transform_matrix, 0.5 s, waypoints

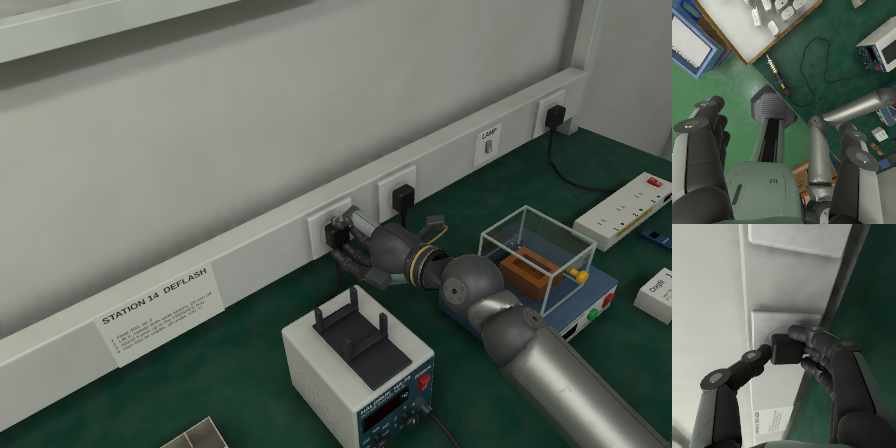R 667 -672 116, 77 -61 -18, -25 -3 -97, 35, tips 0 -22 143, 23 13 144, 0 31 147, -23 27 147. L 481 -69 462, 0 0 -100, 0 -100 0, 126, tips 0 76 145, 23 -74 147, 0 -74 147, -23 -74 147. Camera 558 -69 626, 15 -77 -62, -99 -14 -7
right matrix: -0.583 -0.253 0.772 0.667 -0.794 -0.028 -0.608 -0.672 0.176 -0.967 -0.184 0.116; gripper: 0.035; thumb: 0.000 -0.022 0.143; index: 0.023 0.013 0.144; middle: 0.000 0.031 0.147; ring: -0.023 0.027 0.147
left matrix: 1.000 0.000 -0.002 0.481 0.000 -1.000 0.003 -0.069 -0.002 -0.003 -1.000 0.462; gripper: 0.126; thumb: 0.000 0.076 0.145; index: 0.023 -0.074 0.147; middle: 0.000 -0.074 0.147; ring: -0.023 -0.074 0.147

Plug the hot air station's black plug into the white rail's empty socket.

right matrix: -0.582 -0.253 0.773 0.667 -0.795 -0.024 -0.606 -0.672 0.172 -0.967 -0.187 0.116; gripper: 0.043; thumb: 0.000 -0.027 0.143; index: 0.023 0.017 0.144; middle: 0.000 0.036 0.147; ring: -0.023 0.032 0.147
left matrix: 1.000 0.000 -0.003 0.481 0.000 -1.000 0.003 -0.069 -0.003 -0.003 -1.000 0.462
